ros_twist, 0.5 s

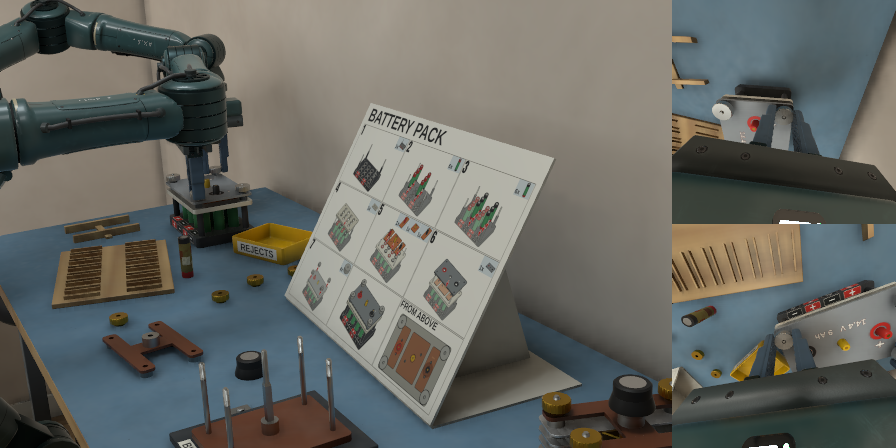R 452 47 100, 0 0 -100, 19 98 0, 24. L 540 191 100, -1 0 -100, 98 -21 -1, 23. Base. Camera -33 -1374 485, 44 85 -29, 88 -48 -5

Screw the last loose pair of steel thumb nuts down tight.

right_twist: {linear: {x: 0.000, y: 0.001, z: -0.001}, angular: {x: -0.01, y: 0.00, z: -2.24}}
right_gripper: {position: 0.000}
left_twist: {linear: {x: 0.000, y: 0.000, z: 0.000}, angular: {x: 0.00, y: -0.02, z: -2.24}}
left_gripper: {position: 0.000}
cmd_vel: {linear: {x: 0.000, y: 0.000}, angular: {z: 0.000}}
